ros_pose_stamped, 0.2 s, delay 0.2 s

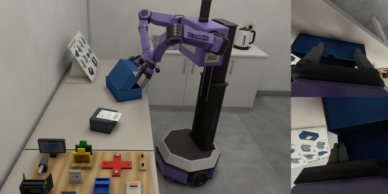R 553 -125 120, 93 12 -35, -13 99 0, 6. L 460 2 63, 52 7 -85, -13 99 0, 94. Base. Camera 920 1481 793, -29 -83 -47, -95 30 6
right_pose: {position: {x: 0.5526, y: -0.1252, z: 0.1200}, orientation: {x: -0.054, y: 0.820, z: 0.036, w: 0.568}}
right_gripper: {position: 0.0060}
left_pose: {position: {x: 0.4597, y: 0.0022, z: 0.0630}, orientation: {x: -0.063, y: 0.960, z: 0.018, w: 0.273}}
left_gripper: {position: 0.0937}
base: {forward: 0.0000, left: 0.0000, turn_left: 0.000}

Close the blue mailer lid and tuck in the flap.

right_pose: {position: {x: 0.5540, y: -0.1253, z: 0.1188}, orientation: {x: -0.052, y: 0.821, z: 0.035, w: 0.567}}
right_gripper: {position: 0.0000}
left_pose: {position: {x: 0.4332, y: -0.0032, z: 0.1388}, orientation: {x: -0.062, y: 0.974, z: 0.015, w: 0.216}}
